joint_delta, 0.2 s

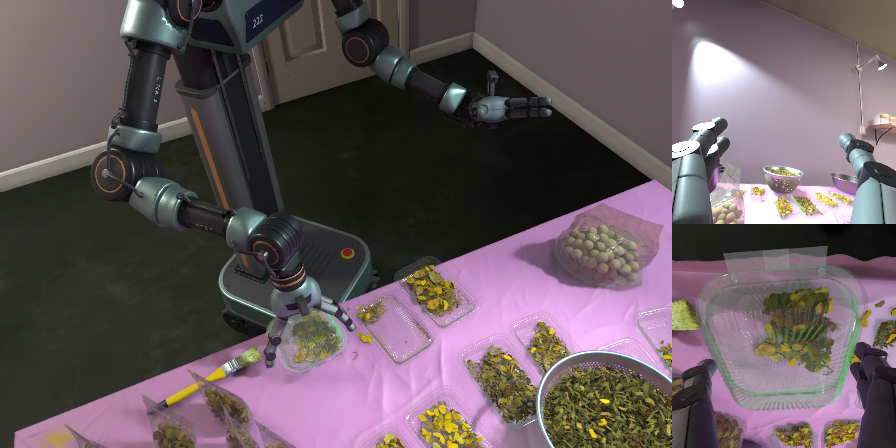R joints -7 44 95 34 -76 -51, 436 -491 774, 20 -13 -97, 56 83 0, 126, tips 0 -82 142, 12 80 143, -12 80 143. L joints 21 -4 51 133 -69 -33, 631 47 988, 52 -67 53, -82 -57 8, 121, tips 0 69 145, 12 -69 147, -12 -68 147. Torso joints 725. Camera 805 -894 1613, -40 58 -71, 87 47 -10

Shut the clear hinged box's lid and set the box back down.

R492530535519483525500t500500499i500500500m500500500 L500500500500500500501t500500500i500500500m500499500
